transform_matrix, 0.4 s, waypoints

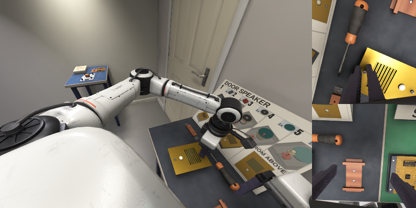R 325 -107 129, 0 0 -100, -51 -86 0, 128. L 440 87 53, 0 0 -100, -100 -3 0, 13. Base. Camera 128 63 516, 53 58 -62, 73 -68 0
right matrix: 0.861 -0.508 -0.002 0.325 -0.508 -0.861 0.000 -0.107 -0.002 0.001 -1.000 0.129; gripper: 0.128
left matrix: 0.029 -1.000 -0.001 0.440 -1.000 -0.029 0.004 0.087 -0.004 0.001 -1.000 0.053; gripper: 0.013
base: 0.000 0.000 0.000

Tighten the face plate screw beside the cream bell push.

right matrix: 0.861 -0.508 -0.002 0.325 -0.508 -0.861 0.000 -0.107 -0.002 0.002 -1.000 0.129
left matrix: 0.121 -0.993 -0.002 0.431 -0.993 -0.121 0.004 0.093 -0.004 0.002 -1.000 0.066
